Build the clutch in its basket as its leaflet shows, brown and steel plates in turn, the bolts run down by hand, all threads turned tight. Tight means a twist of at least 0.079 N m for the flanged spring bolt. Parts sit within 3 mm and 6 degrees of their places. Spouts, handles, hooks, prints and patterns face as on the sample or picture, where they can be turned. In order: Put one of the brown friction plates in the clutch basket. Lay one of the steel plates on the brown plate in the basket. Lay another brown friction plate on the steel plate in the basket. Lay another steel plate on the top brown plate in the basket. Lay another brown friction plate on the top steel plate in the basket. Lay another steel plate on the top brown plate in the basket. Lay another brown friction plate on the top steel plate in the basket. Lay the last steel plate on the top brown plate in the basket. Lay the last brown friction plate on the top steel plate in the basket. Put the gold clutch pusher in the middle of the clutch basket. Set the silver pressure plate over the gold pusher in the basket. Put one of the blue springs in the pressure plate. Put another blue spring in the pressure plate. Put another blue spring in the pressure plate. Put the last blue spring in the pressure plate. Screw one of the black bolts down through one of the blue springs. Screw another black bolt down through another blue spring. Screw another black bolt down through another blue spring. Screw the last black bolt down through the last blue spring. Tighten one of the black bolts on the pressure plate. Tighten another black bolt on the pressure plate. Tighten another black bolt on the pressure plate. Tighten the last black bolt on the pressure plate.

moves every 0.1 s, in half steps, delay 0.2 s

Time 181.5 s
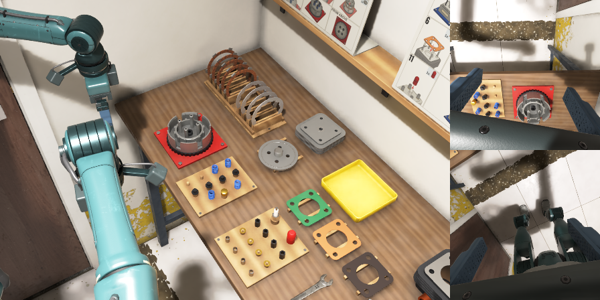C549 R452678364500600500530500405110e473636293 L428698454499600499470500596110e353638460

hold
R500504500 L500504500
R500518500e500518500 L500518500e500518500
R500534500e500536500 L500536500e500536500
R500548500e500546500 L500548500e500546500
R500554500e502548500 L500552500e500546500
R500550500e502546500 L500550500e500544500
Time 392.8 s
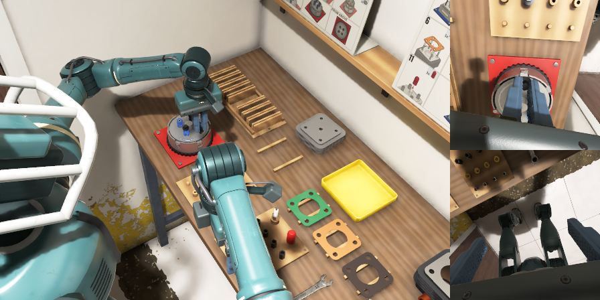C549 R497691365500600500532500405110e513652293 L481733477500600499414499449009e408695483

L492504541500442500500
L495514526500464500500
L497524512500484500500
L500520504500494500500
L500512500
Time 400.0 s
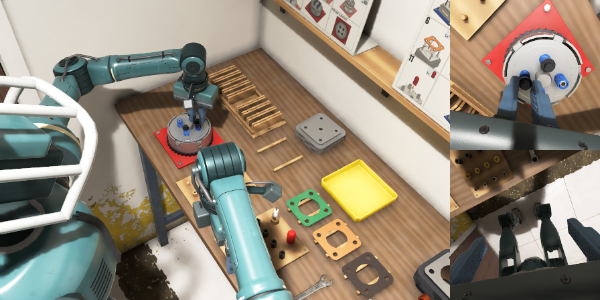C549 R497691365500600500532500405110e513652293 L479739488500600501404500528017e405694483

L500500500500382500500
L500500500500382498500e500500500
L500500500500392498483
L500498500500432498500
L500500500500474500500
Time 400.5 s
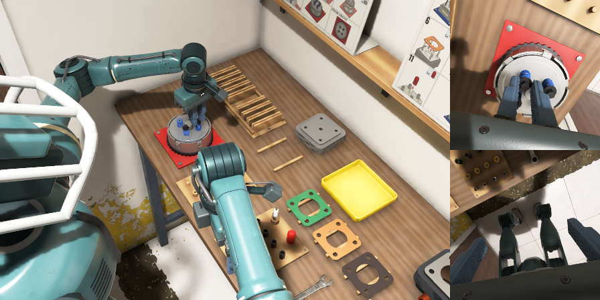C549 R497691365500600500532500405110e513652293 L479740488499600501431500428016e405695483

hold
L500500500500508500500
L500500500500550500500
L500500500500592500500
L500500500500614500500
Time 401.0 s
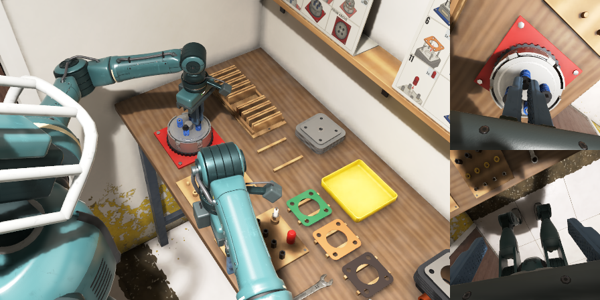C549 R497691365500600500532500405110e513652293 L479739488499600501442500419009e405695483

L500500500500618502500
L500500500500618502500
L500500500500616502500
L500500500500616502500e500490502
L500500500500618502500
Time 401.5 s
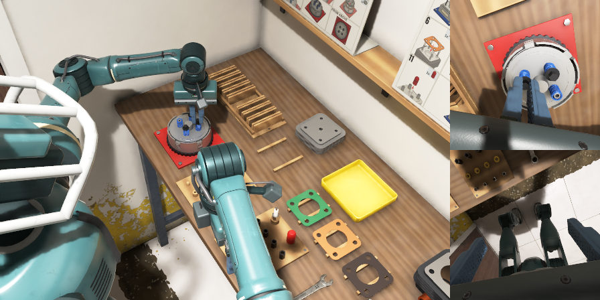C549 R497691365500600500532500405110e513652293 L479739488500600501400500510009e405695483

L500500500500618502500
L500500500500618502500
L500500500500618502500
L500500500500618502500
L500500500500618500500
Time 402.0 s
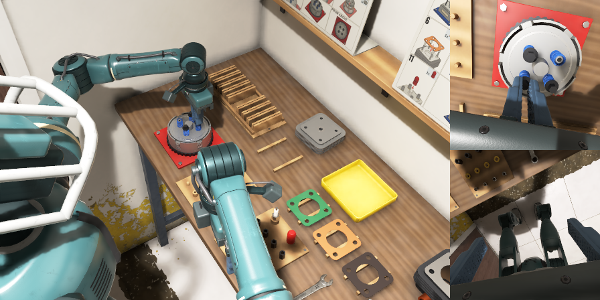C549 R497691365500600500532500405110e513652293 L479740488500600500462500593009e405693483

L500500500500618500500
L500500500500618502500
L500500500502618502500
L500500500502618500500
L500500500500618500500
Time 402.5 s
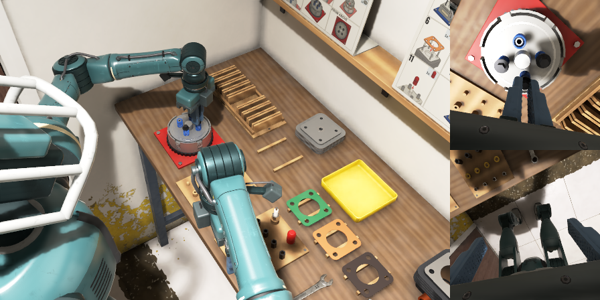C549 R497691365500600500532500405110e513652293 L479740488499600500565500576009e405693483

L500500500500616502500
L500500500500616502500e498490502
L500500500500618502500
L500500500500618502500
L500500500500618502500
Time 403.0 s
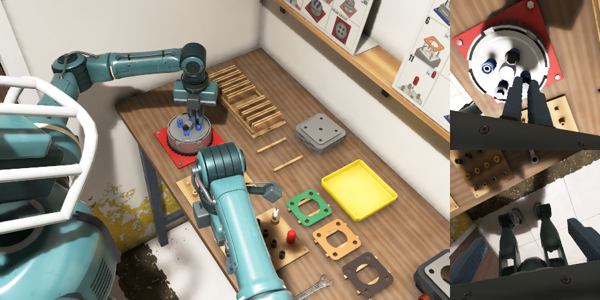C549 R497691365500600500532500405110e513652293 L479740488500600501598500478009e404692483

L500500500500610500500
L500500500500570500500
hold
L502500500500504500500
hold
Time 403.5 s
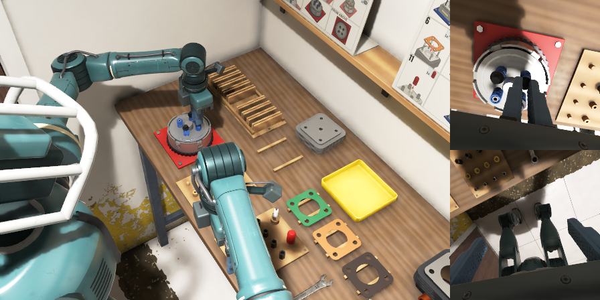C549 R497691365500600500532500405110e513652293 L479740488500600501547501412009e404691483

hold
L500500500500500500510
L500500500500500500508
L500500500
hold
L500500500500492500500
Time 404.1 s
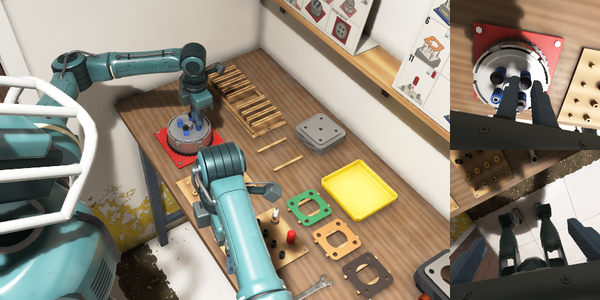C549 R497691365500600500532500405110e513652293 L479740488500600500547501412017e404691483

L500500500500450500500
L500500500500408500500
L500500500500388498500
L500500500500382498500
L500500500500382500500
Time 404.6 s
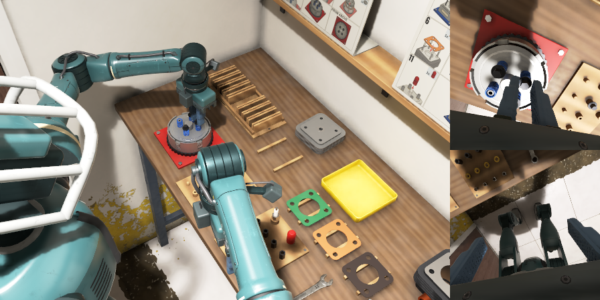C549 R497691365500600500532500405110e513652293 L479740488499600500581501441017e405692483

L500500500500382500500
L500500500500382498500e502498500
L500500500500382498500
L500500500500382498500
L500502500500382500500
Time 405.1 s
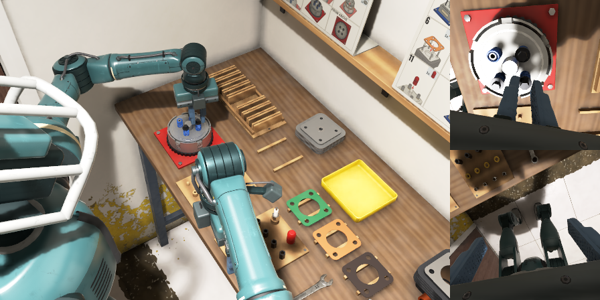C549 R497691365500600500532500405110e513652293 L479740488500600501594500535017e405693483

L500500500500384500500
L500500500500384498500e502498500
L500500500500382498500
L500498500500382498500
L500500500500382498500
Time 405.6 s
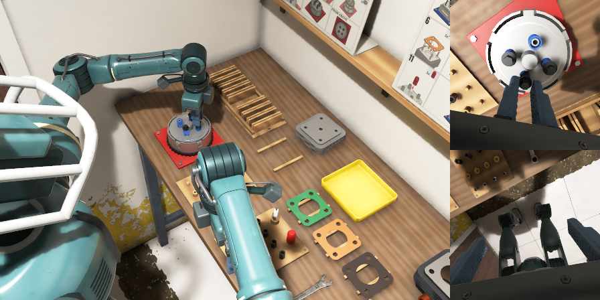C549 R497691365500600500532500405110e513652293 L479740488499600501513499599017e405693483

L500500500500382498500
L500500500498382500500
L500500500498384500500e500500500
L500500500500382498500
L500500500502382498500
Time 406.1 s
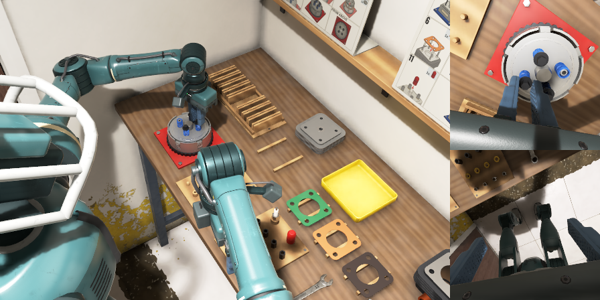C549 R497691365500600500532500405110e513652293 L479740488500600500418499557017e405694483

L500500500500382500500
L500500500500382498500
L500502500500382498500
L500500500500392498483e496496502
L500500500500432500500
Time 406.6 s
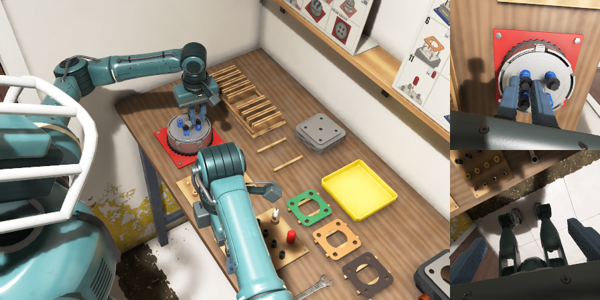C549 R497691365500600500532500405110e513652293 L479740488499600501412500453017e405695483

L500498500500474500500
hold
L500500500500508500500
L500500500500550500500
L500500500500592500500
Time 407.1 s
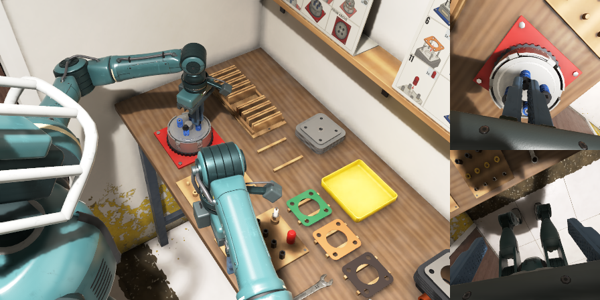C549 R497691365500600500532500405110e513652293 L479740488499600501448500415009e405695483

L500500500500614500500
L500500500500618502500
L500500500500618502500
L500500500500616502500
L500500500500616502500
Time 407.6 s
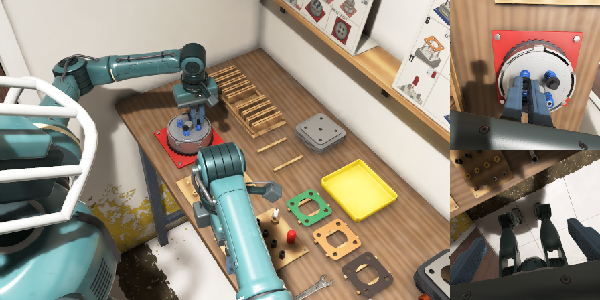C549 R497691365500600500532500405110e513652293 L479740488500600501403500477009e405694483

L500500500500618502500
L500500500500618502500
L500500500500618502500
L500500500500618502500
L500500500500618502500e500488502
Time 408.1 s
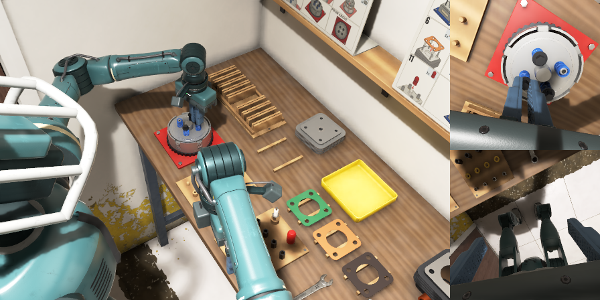C549 R497691365500600500532500405110e513652293 L479740488500600500435499576009e405694483

L500500500500618500500
L500500500500618500500
L500500500500618502500
L500500500500618502500
L500500500500618500500
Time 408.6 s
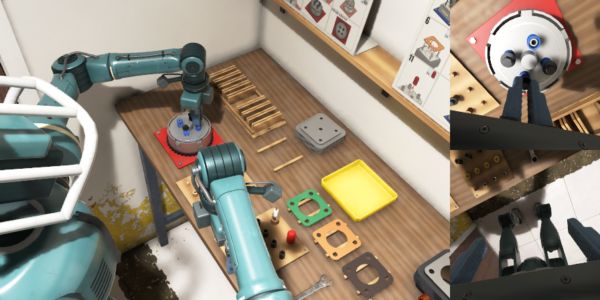C549 R497691365500600500532500405110e513652293 L479740488500600500547500588009e404692483

L500500500500616500500
L500500500502618500500
L500500500502618502500
L500500500500618502500
L500500500500618502500
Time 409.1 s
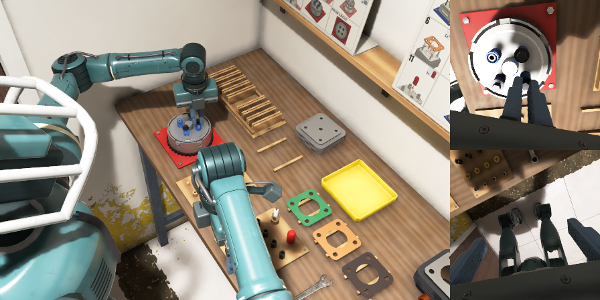C549 R497691365500600500532500405110e513652293 L479740488500600501600500499009e404692483

L500500500500618500500
L500500500500610500500
L500500500500568502500
L500500500500526502500
L500500500500504500500
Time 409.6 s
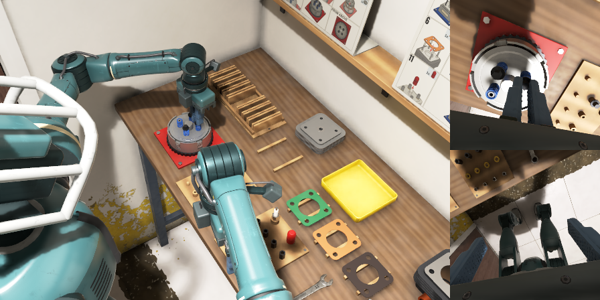C549 R497691365500600500532500405110e513652293 L479740488500600500551500414009e404692483

hold
hold
L500500500500500500510
L500500500500500500508
hold
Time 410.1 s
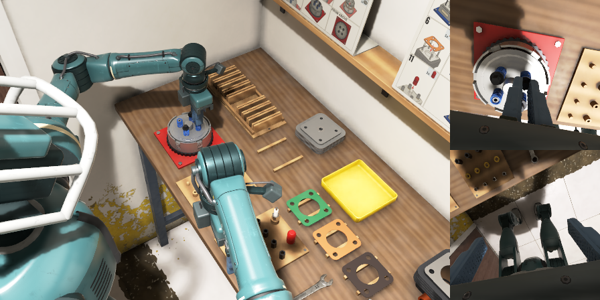C549 R497691365500600500532500405110e513652293 L479740488500600500547501412009e404692483

hold
L500500500500492500500
L500500500500452500500
L500500500500408500500e502498500
L500500500500386498500
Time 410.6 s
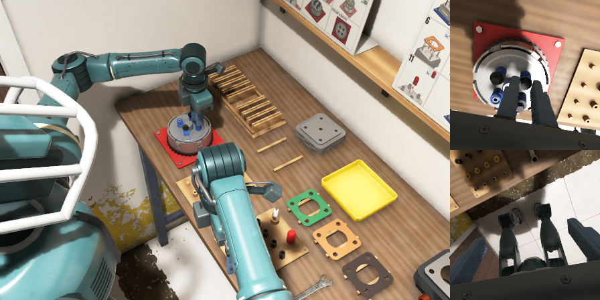C549 R497691365500600500532500405110e513652293 L479740488500600500553501415017e405692483

L500500500500382498500
L500500500500384498500
L500500500500382500500
L500500500500382500500
L500500500500382500500e500498500
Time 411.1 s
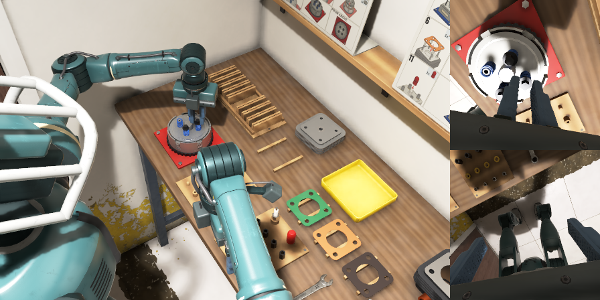C549 R497691365500600500532500405110e513652293 L479740488500600501600500492017e404692483

L500500500500382498500
L500498500500382498500
L500500500500384498500
L500500500500382500500
L500500500500382500500
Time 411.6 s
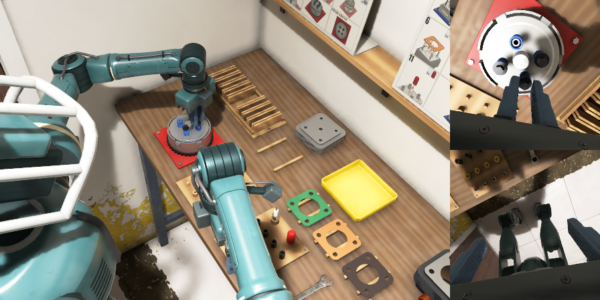C549 R497691365500600500532500405110e513652293 L479740488500600501553500585017e404693483

L500500500500382498500
L500500500500382498500e498500500
L500500500500382498500
L500500500500384498500
L500502500500384500500
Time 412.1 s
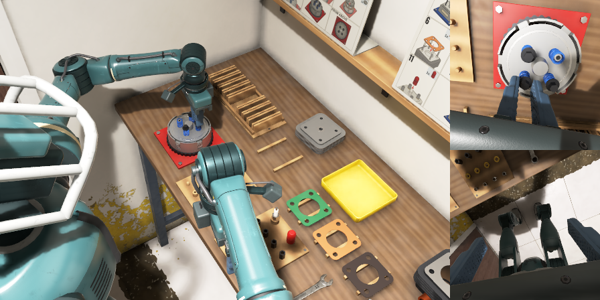C549 R497691365500600500532500405110e513652293 L479740488500600501449499586017e405694483

L500500500500382500500e504500500
L500500500500382498500
L500498500500382498500
L500500500500382498500
L502500500500382498500
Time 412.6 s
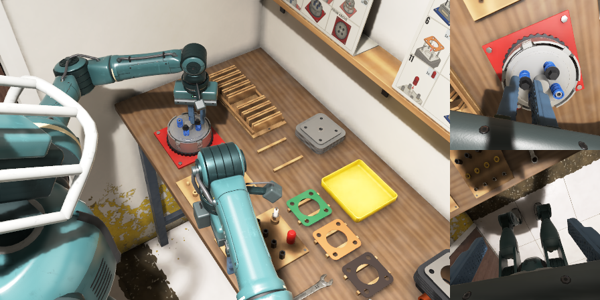C549 R497691365500600500532500405110e513652293 L479740488499600501401500484017e405694483

L500500498500390498483
L500500500500432500500
L500500500500476500500
hold
L500500500500508500500
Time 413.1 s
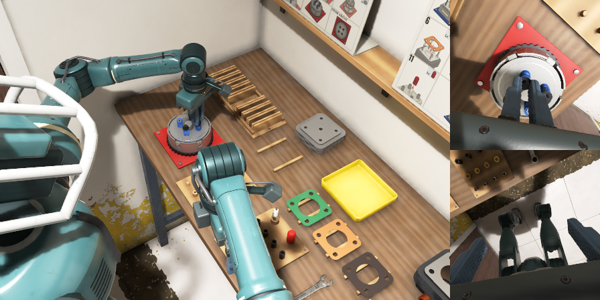C549 R497691365500600500532500405110e513652293 L479740488499600501446500416010e405696483

L500500500500548500500
L500500500500592500500
L500500500500614500500e498492502
L500500500500618502500
L500500500500618502500
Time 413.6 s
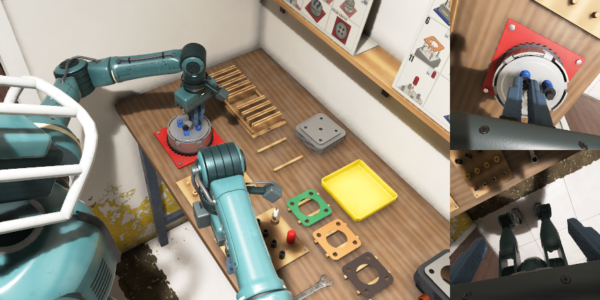C549 R497691365500600500532500405110e513652293 L479740488500600501415500447009e405695483

L500500500500616502500
L500500500500616502500
L500500500500618502500
L500500500500618502500
L500500500500618502500e500490502
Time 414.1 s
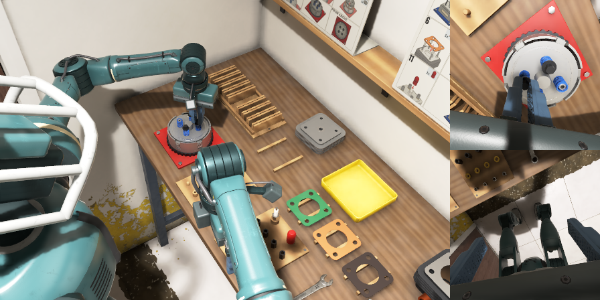C549 R497691365500600500532500405110e513652293 L479740488500600501409499541009e405694483

L500500500500618500500
L502500500500618500500
L502500500500618502500
L502500500500618502500
L502500500500618500500
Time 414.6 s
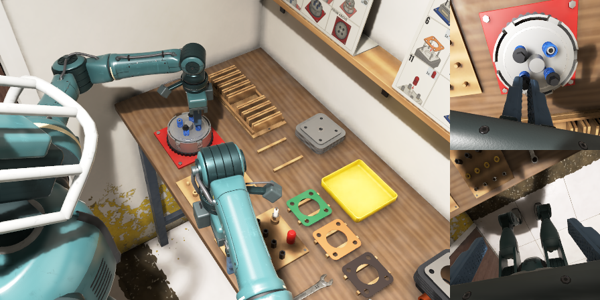C549 R497691365500600500532500405110e513652293 L479740488500600500494500600009e404693483

L500500500500618500500
L500500500500618500500
L500500500500618500500
L502500500500618502500
L500500500500618502500
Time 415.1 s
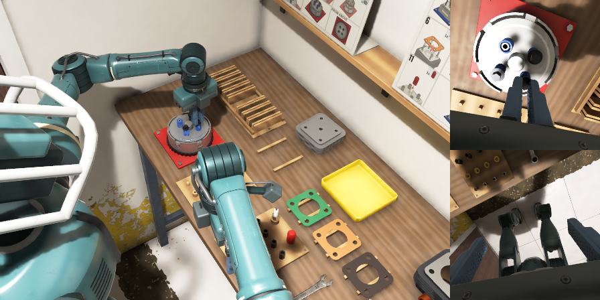C549 R497691365500600500532500405110e513652293 L479740488500600500591500541009e404692483

L500500500500616500500
L500500500500616500500
L500500500500618500500e498490502
L500500500500610500500
L500500500500570500500
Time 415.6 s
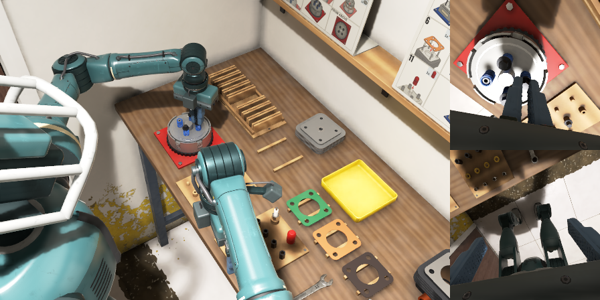C549 R497691365500600500532500405110e513652293 L479740488500600500579500439009e404692483

hold
hold
L500500500500500500500
hold
L500500500500500500510
L500500500500500500508
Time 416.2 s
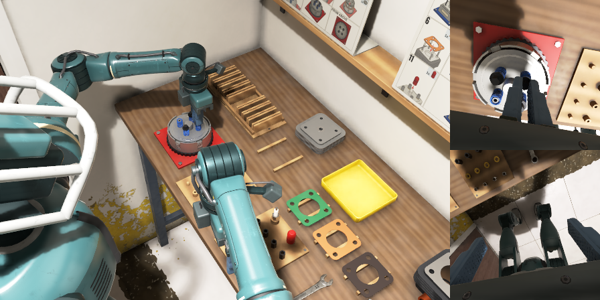C549 R497691365500600500532500405110e513652293 L479740488500600500547500412009e404691483

hold
hold
L500500500500492500500
L500500500500454500500
L500500500500412500500
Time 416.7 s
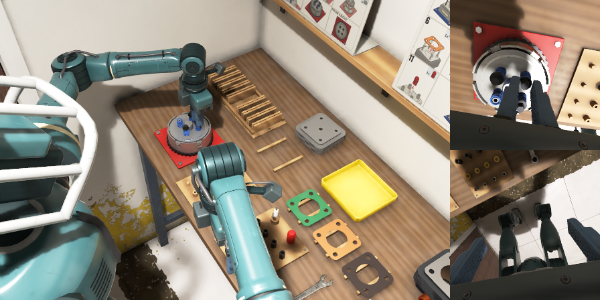C549 R497691365500600500532500405110e513652293 L479740488500600500548500412017e404691483

L500500500500392500500
L500500500500388500500
L500500500500386500500
L500500500500386500500
L500500500500388498500
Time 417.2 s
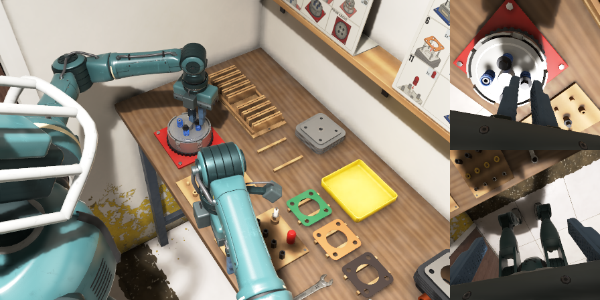C549 R497691365500600500532500405110e513652293 L479740488500600500594500467017e405692483

L500500500500388498500
L500500500500386500500e502498500
L500500500500386500500
L500500500500388498500
L500500500500388498500
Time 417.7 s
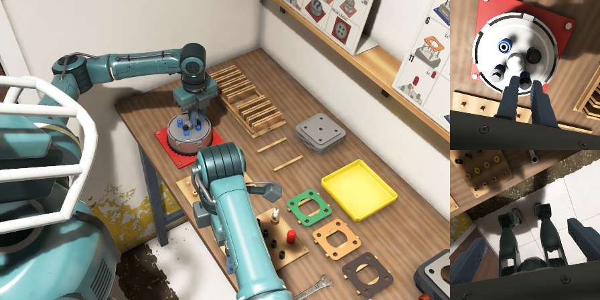C549 R497691365500600500532500405110e513652293 L479740488500600500575500566017e405693483

L500500500500386500500
L500500500500386500500
L500500500500388498500
L500500500500388498500e502498500
L500500500500388500500
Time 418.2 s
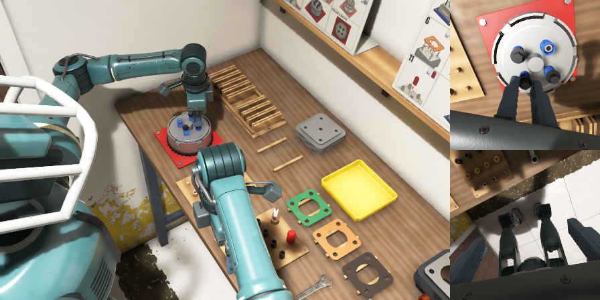C549 R497691365500600500532500405110e513652293 L479740488499600501481499598017e405694483

L500500500500386500500
L500502500500386498500
L500502500500394498483
L500498500500434498500
L500500500500476500500
